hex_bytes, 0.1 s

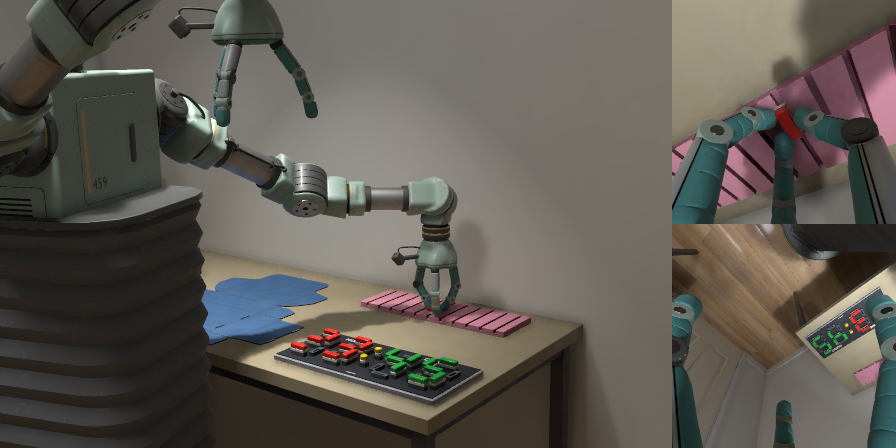R -118 83 1158, 0 100 0, 35 0 94, 142, tips 0 -82 147, 71 41 147, -71 41 147. L 202 559 1761, 0 100 0, -75 0 66, 17, tips 0 18 147, 13 -8 147, -14 -8 147. Base. Camera 590, -1 21 98, 100 3 0

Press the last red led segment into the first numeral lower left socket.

80080080080080080000080080080080080080080080080080B804802800800800E708008008007F27FE801800800800800800800
